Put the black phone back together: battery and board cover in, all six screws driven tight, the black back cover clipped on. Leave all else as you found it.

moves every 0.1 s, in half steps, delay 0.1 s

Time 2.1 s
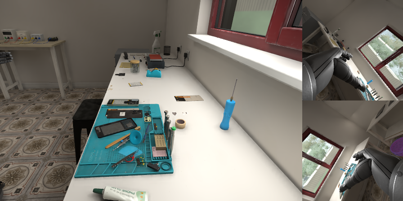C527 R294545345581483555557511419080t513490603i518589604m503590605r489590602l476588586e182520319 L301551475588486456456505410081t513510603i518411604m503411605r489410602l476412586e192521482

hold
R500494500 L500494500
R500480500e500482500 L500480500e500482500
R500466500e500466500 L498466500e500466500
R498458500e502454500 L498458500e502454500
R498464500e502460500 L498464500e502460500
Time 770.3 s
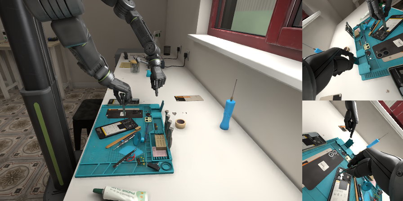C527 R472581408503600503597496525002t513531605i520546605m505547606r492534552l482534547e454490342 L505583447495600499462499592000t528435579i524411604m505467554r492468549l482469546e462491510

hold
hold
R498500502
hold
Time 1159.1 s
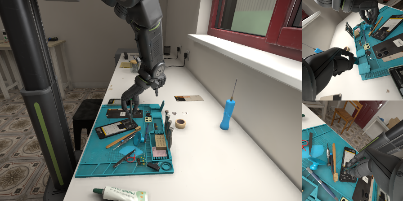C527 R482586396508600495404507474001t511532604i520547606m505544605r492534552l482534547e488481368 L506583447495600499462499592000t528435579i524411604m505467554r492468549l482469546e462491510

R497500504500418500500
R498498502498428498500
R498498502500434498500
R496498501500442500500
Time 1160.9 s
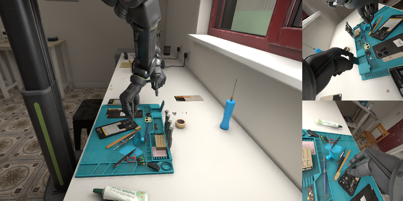C527 R484585390510600498419507442001t511532604i520547606m505544605r492534552l482534547e487479365 L506583447495600499462499592000t528435579i524411604m505467554r492468549l482469546e462491510

R523482447500590498500
R525482445500592500500
R523484445502592500500
R523484445502592498500
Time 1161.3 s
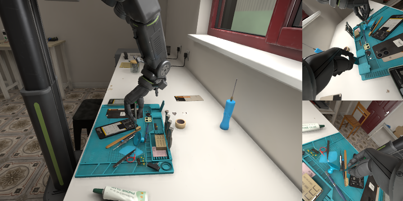C527 R488582381508599494401507488001t511532604i520547606m505544605r492534552l482534547e481477355 L506583447495600499462499592000t528435579i524411604m505467554r492468549l482469546e462491510

R523484445500592498500
R523482445500592498500
R523482445500592500500
R523482443500590500500
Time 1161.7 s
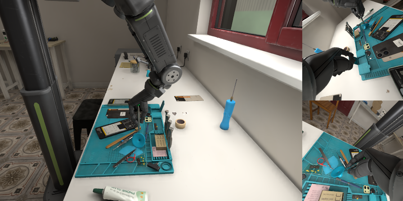C527 R491580372504599491408508539001t511532604i520547606m505544605r492534552l482534547e475474347 L506583447495600499462499592000t528435579i524411604m505467554r492468549l482469546e462491510

R523484443500590500500
R523484445500592498500
R521484445500592498500
R521482445500592500500
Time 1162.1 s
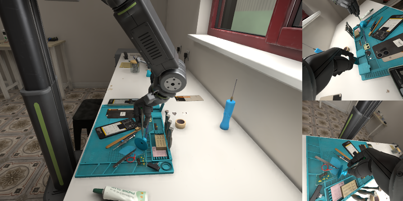C527 R495578363499599490439507579001t511532604i520547606m505544605r492534552l482534547e469472342 L506583447495600499462499592000t528435579i524411604m505467554r492468549l482469546e462491510

R521482445500592500500
R523484447500592500500
R526486453500592498500
R532488467498590500500
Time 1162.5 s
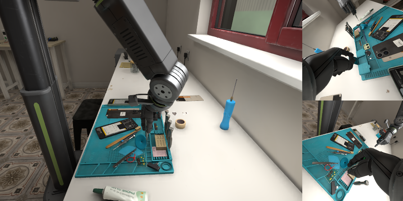C527 R499575354494599492486507599001t511532604i520547606m505544605r492534552l482534547e464470337 L505583447495600499462499592000t528435579i524411604m505467554r492468549l482469546e462491511

R540490480498590500500
R545494497500590500500
R550498506500592498500
R547508509500592498500
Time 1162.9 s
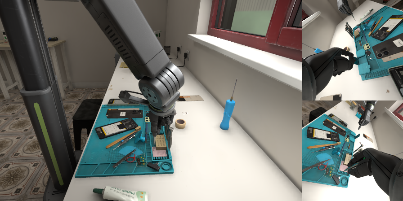C527 R505574351490599495536508593001t511532604i520547606m505544605r492534552l482534547e461468335 L505583447495600499462499592000t528435579i524411604m505467554r492468549l482469546e462491511

R545516511500592498500
R537530510500592500500
R533538511500590498500
R525542510498582500500
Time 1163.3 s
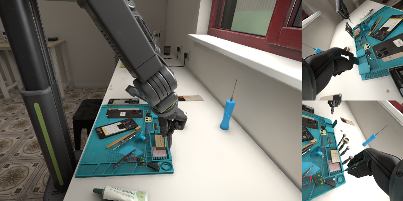C527 R513577352489599501577508563001t511532604i520547606m505544605r492534552l482534547e461471336 L505583447495600499462499592000t528435579i524411604m505467554r492468549l482469546e462491511

R519538509498570500500
R513530508498554500500
R507520507500538500500
R503512505500522498500
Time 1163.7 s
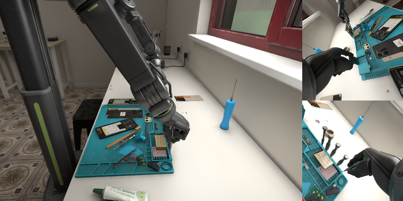C527 R517583353490599504595508530001t511532604i520547606m505544605r492534552l482534547e459476337 L506583447495600499462499592000t528435579i524411604m505467554r492468549l482469546e462491510

hold
hold
hold
R498498502498500500500
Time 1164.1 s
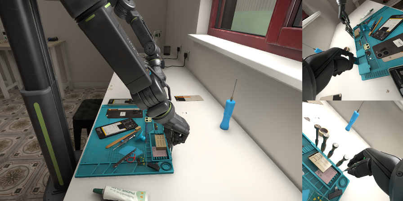C527 R517585353491599505597508523001t511532604i520547606m505544605r492534552l482534547e459477337 L505583447495600499462499592000t528435579i524411604m505467554r492468549l482469546e462491510

hold
hold
hold
hold
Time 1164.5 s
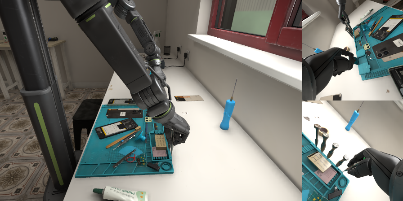C527 R517585353491599505597508523001t511532604i520547606m505544605r492534552l482534547e459477338 L505583447495600499462499592000t528435579i524411604m505467554r492468549l482469546e462491510

R495502503
R495506505
R493506505
R495504503
hold
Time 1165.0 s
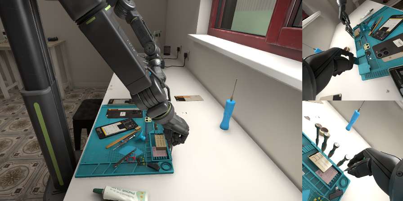C527 R517586354491599505597508523001t511532604i520547606m505544605r492534552l482534547e459478338 L506583447495600499462499592000t528435579i524411604m505467554r492468549l482469546e462491510

hold
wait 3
R496502501
R496508501
hold
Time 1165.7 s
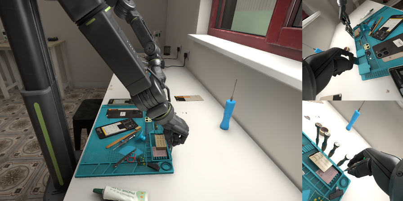C527 R517586354491599505597508523001t511532604i520547606m505544605r492534552l482534547e458479338 L505583447495600499462499592000t528435579i524411604m505467554r492468549l482469546e462491510

R498504502
hold
hold
hold
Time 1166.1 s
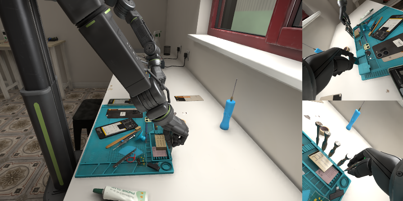C527 R517587354491599505597508523001t511532604i520547606m505544604r492534552l482534547e459479338 L505583447495600499462499592000t528435579i524411604m505467554r492468549l482469546e462491510

hold
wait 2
R498500502
R498498502
hold
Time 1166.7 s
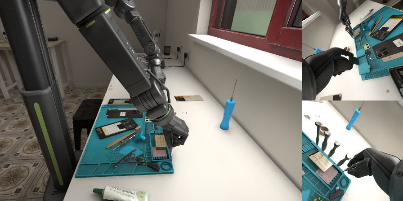C527 R517587354491599505597508523001t511532605i520547606m505544604r492534552l482534547e459479338 L505583447495600499462499592000t528435579i524411604m505467554r492468549l482469546e462491510

hold
R498500502
R498502502
hold
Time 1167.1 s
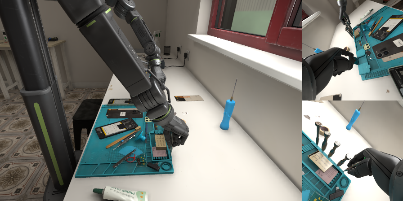C527 R517587354491599505597508523001t511532605i520547606m505544604r492534552l482534547e459479339 L505583447495600499462499592000t528435579i524411604m505467554r492468549l482469546e462491510

hold
hold
hold
hold
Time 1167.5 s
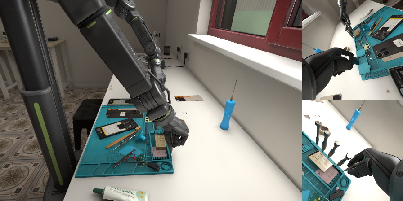C527 R517587354491599505597508523001t511532605i520547606m505544605r492534552l482534547e459480339 L506583447495600499462499592000t528435579i524411604m505467554r492468549l482469546e462491510

hold
hold
R498506502
R498512502
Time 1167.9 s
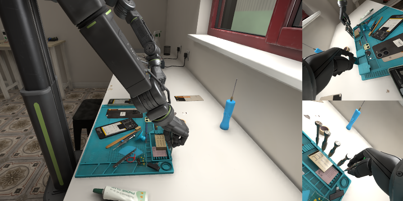C527 R517587354491599505597508523001t511532605i520547606m505544605r492534552l482534547e459480339 L506583447495600499462499592000t528435579i524411604m505467554r492468549l482469546e462491510

R498512502
hold
hold
hold
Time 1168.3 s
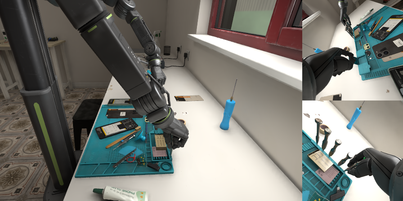C527 R517589354491599505597508523001t511532605i520547606m505544604r492534552l482534547e459481340 L506583447495600499462499592000t528435579i524411604m505467554r492468549l482469546e462491510

hold
Rt501502499i500498499
Rt500499500i500499500
Ri500501500m500501500
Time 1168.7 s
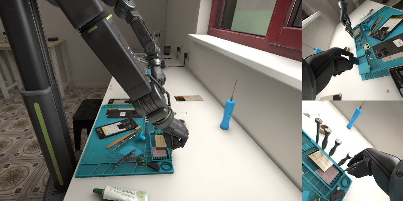C527 R517589354491599505597508523001t511532604i521547606m505544604r492534552l482534547e459481340 L505583447495600499462499592000t528435579i524411604m505467554r492468549l482469546e462491510

Rt500498500i500502500m500502500
R496498501t500498500i500503500m500503500
Rt500497500i500503500m500504500
Rt501492500i499508500m500510501r500500501l500500501
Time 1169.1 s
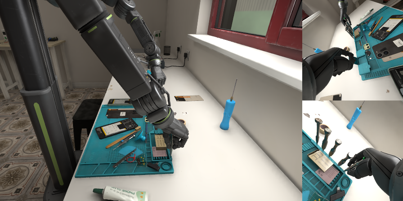C527 R517589354491599505597508523007t511529605i521550606m505547604r492534552l482534547e459481340 L505583447495600499462499592000t528435579i524411604m505467554r492468549l482469546e462491510

Rt501492500i499508500m500510501r500500502l500499502
Rm500508501
Ri500502500r500500502l500499502
Rt501499500
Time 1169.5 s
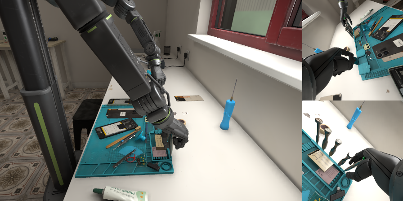C527 R517589354491599505597508523023t512522605i520558606m505557605r492534555l482532549e459481340 L505583447495600499462499592000t528435579i524411604m505467554r492468549l482469546e462491510

Rt501499500
hold
Rm501501500
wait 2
R496492501500500498500
R495486503499500496500
R493478505497500491500
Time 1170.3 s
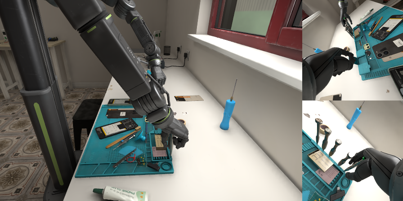C527 R517588354492600505597507523024t513521604i520558606m506558606r492534555l482532550e458481339 L506583447495600499462499592000t528435579i524411604m505467554r492468549l482469546e462491510

R493470505494500489500
R493468503494500489500
R494470501494500489500
R496478501
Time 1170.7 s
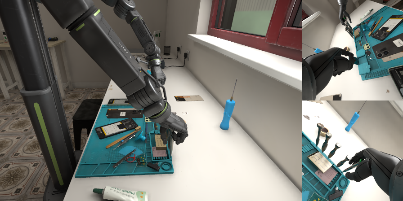C527 R516584354497600501597502523024t513521604i520558606m506558606r492534555l482532550e452480336 L505583447495600499462499592000t528435579i524411604m505467554r492468549l482469546e462491510

R496484501497500493500
hold
hold
hold
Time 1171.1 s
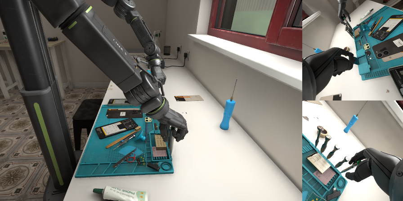C527 R516582354500600500597500523024t513521604i520558606m506558606r492534555l482532550e450480335 L505583447495600499462499592000t528435579i524411604m505467554r492468549l482469546e462491510

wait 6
R498498502t500501500i500498500m500499500
R499498504t500504499i499496499m500497499l501501499
Rt500502500i500496500m500497500l501500500
Rt500505500i500494500m500495500
Rm500495500l500500501
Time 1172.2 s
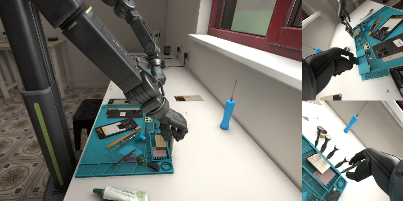C527 R517582354500600500597500523018t513523604i520554605m506555605r492534555l482533549e450480335 L505583447495600499462499592000t528435579i524411604m505467554r492468549l482469546e462491510

Rt500504500i500494500m500495500
Rt500504500i500494500m500495500
Rt500504500i500494500m500495500
Rt500504500i500493499m500495500
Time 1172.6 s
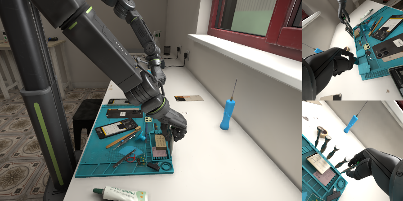C527 R517582355500600500597500523007t513528604i520547606m506549605r492534555l482533550e450480335 L505583447495600499462499592000t528435579i524411604m505467554r492468549l482469546e462491510

Rt500504500m500494500
Rt500502499i499498499m499499499
Rt500505498m499499498r499500499l500500499
Rr499500498l500500498
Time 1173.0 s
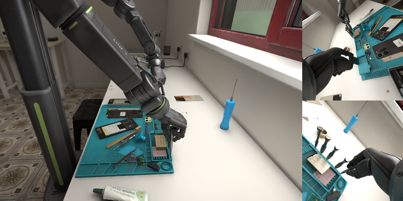C527 R517582355500600500597500523003t513529605i520543605m505546606r492534555l482533550e450480335 L505583447495600499462499592000t528435579i524411604m505467554r492468549l482469546e462491510

Rt500504499
Ri500498499r500501498l500500498
hold
hold
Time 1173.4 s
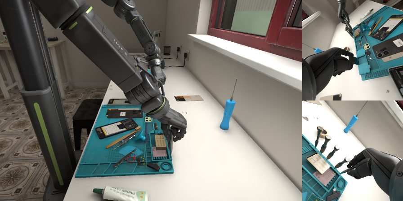C527 R517582355500600500597500523003t513530604i520544605m505547605r491534553l482533548e450480335 L505583447495600499462499592000t528435579i524411604m505467554r492468549l482469546e462491510

Rt500502500i500499500m500499500
Rt500500499i499500500m500500501r500499501l500500501
Rt500499500i500501500m500501500
Rt500498500i500502500m500502500
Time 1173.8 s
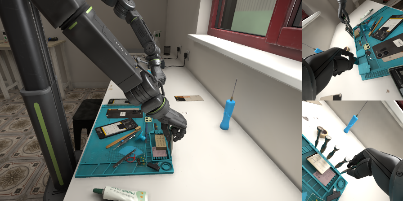C527 R517582355500600500597500523004t513529604i520544605m505548606r492534553l482533548e450480335 L505583447495600499462499592000t528435579i524411604m505467554r492468549l482469546e462491510

Rt500497500i500503500m500503499
Rt500497500i500504500m500503500
Ri500507500m500503500r500500501
Rm500503500l501500501
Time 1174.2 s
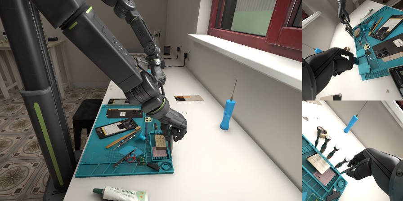C527 R517582355500600500597500523010t512526604i520548605m505551605r492534553l482533548e450480335 L505583447495600499462499592000t528435579i524411604m505467554r492468549l482469546e462491510

Rr500500502
hold
R496498499l500500501
R496498497
R497498495
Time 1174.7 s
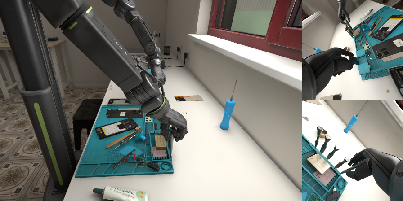C527 R517582354500600500597500523014t512526604i520553605m505553605r492534555l482533550e450480335 L505583447495600499462499592000t528435579i524411604m505467554r492468549l482469546e462491510

R496498497
hold
hold
Rt500505500i500495500m500496500
hold
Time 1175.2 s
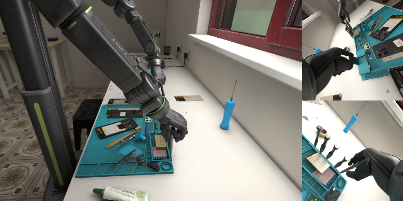C527 R517582354500600500597500523014t512526604i520553605m505553605r492534555l482533550e450480335 L505583447495600499462499592000t528435579i524411604m505467554r492468549l482469546e462491510

Ri500495500m500496500
Rt500504500i500494500m500496500
Rt500504500m500496500
Rt500504500i499494500m500496500
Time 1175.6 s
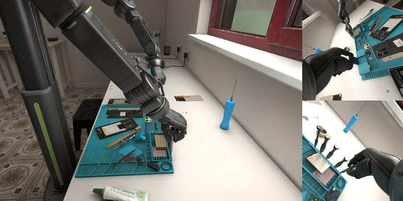C527 R517582354500600500597500523004t512531605i521547606m505548605r492534555l482533550e450480335 L505583447495600499462499592000t528435579i524411604m505467554r492468549l482469546e462491510

Rt500502499i499498499m501500500
Rt501504498i499497498m500499499r500500499l500500499
Rt501505498i499498499r500500498l500500498
hold
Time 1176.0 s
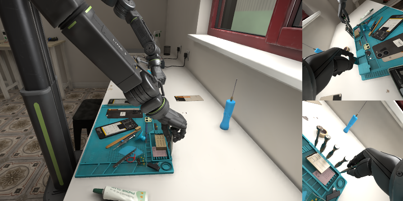C527 R517582354500600500597500523003t512531604i520545606m505547605r492534555l482533550e450480335 L505583447495600499462499592000t528435579i524411604m505467554r492468549l482469546e462491510

Rt501504499r500500498l501501498
hold
hold
R498496502
R500494502
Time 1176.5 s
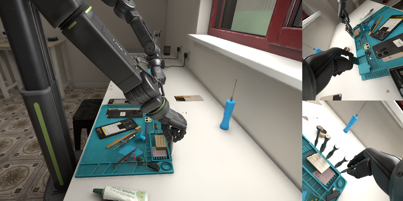C527 R517582354500600500597500523003t512531604i520546606m505547605r492534553l482534547e450480335 L505583447495600499462499592000t528435579i524411604m505467554r492468549l482469546e462491510

R500488502
R498484502
R498478502
R496474501
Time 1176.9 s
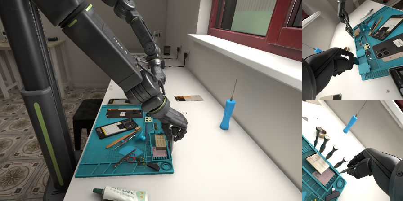C527 R517581354500600500597500523003t512531604i520546606m505547605r492534553l482534547e450478334 L506583447495600499462499592000t528435579i524411604m505467554r492468549l482469546e462491510

R496474499
R496480501
hold
R498492502
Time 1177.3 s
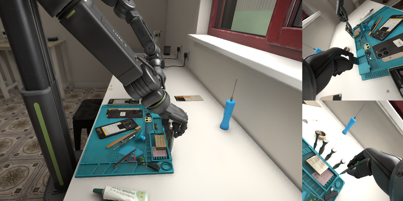C527 R517577354500600500597500523003t512531604i520546606m505547605r492534553l482534547e450475333 L505583447495600499462499592000t528435579i524411604m505467554r492468549l482469546e462491510

hold
hold
hold
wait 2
R492490499502492500500
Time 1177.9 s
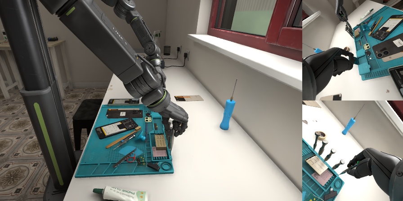C527 R517577354500600500597500523003t512531604i520546606m505547605r492534553l482534547e450475333 L505583447495600499462499592000t528435579i524411604m505467554r492468549l482469546e462491510

R485482496504480499500
R475468492507466497500
R465460488509452497500
R452458486509438497500
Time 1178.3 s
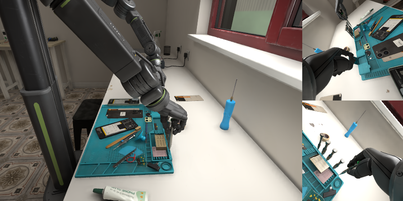C527 R514573353501600503593498537003t512531604i520546606m505547605r492534553l482534547e449471331 L506583447495600499462499592000t528435579i524411604m505467554r492468549l482469546e462491510

R439462486506426499500e504454488
R425472486504418499500
R415484489504414501500
R409492490502412500500
